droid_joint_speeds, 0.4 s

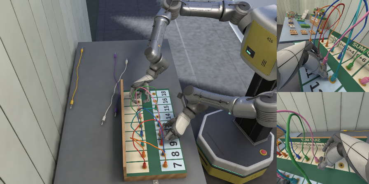R joints 87 46 -92 84 -137 32 -53, 775 -35 111, 25 67 -70, 94 -35 0, 11, tips 17 31 122, 18 70 124, 7 47 80, -11 43 71. L joints 84 45 -96 98 -151 73 -14, 737 138 60, 61 -36 -71, -53 -85 -2, 13, tips 16 -29 123, 18 -71 124, 6 -47 79, -11 -44 75. Torso joints 642. Base. Camera 1111 764 1056, -27 -65 -71, -93 38 0

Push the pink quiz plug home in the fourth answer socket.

[0.00, 0.00, 0.00, 0.00, 0.00, 0.00, 0.00, 0.89, 0.000, 0.000, 0.000, 0.000, 0.000, 0.000, 0.000, 0.000, 0.000, 0.000, 0.000, 0.000, 0.04, 0.00, 0.04, -0.02, 0.08, 0.02, -0.02, 0.88, 0.000, 0.000, 0.000, 0.000, 0.000, 0.000, 0.000, 0.000, 0.000, 0.000, 0.000, -0.003, 0.000, -0.001, 0.000, 0.002]
